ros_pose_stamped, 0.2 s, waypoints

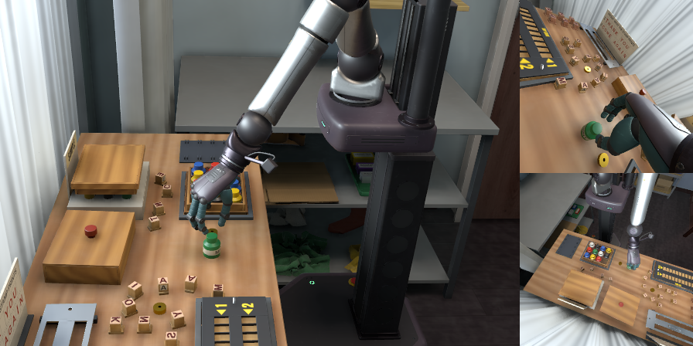R 441 358 882, 0 0 -100, 86 50 0, 32, tips 15 24 125, 23 70 125, 6 71 125, -10 40 66, -21 39 59. Base. Camera 465 1538 1693, -9 -86 -50, -100 8 5
pose: {position: {x: 0.4414, y: 0.3583, z: 0.8817}, orientation: {x: -0.498, y: -0.867, z: 0.000, w: 0.000}}
gripper: {position: 0.0317}
thumb: {thumb_x: 0.0153, thumb_y: 0.0237, thumb_z: 0.1246}
index: {index_x: 0.0235, index_y: 0.0699, index_z: 0.1253}
middle: {middle_x: 0.0064, middle_y: 0.0708, middle_z: 0.1254}
ring: {ring_x: -0.0098, ring_y: 0.0400, ring_z: 0.0662}
little: {little_x: -0.0214, little_y: 0.0385, little_z: 0.0590}
base: {forward: 0.0000, left: 0.0000, turn_left: 0.000}

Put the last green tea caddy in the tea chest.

pose: {position: {x: 0.4412, y: 0.3616, z: 0.8748}, orientation: {x: -0.498, y: -0.867, z: -0.001, w: 0.000}}
thumb: {thumb_x: 0.0152, thumb_y: 0.0232, thumb_z: 0.1247}
index: {index_x: 0.0234, index_y: 0.0699, index_z: 0.1253}
middle: {middle_x: 0.0064, middle_y: 0.0712, middle_z: 0.1255}
ring: {ring_x: -0.0098, ring_y: 0.0401, ring_z: 0.0659}
little: {little_x: -0.0211, little_y: 0.0386, little_z: 0.0590}
base: {forward: -0.0001, left: 0.0000, turn_left: 0.000}
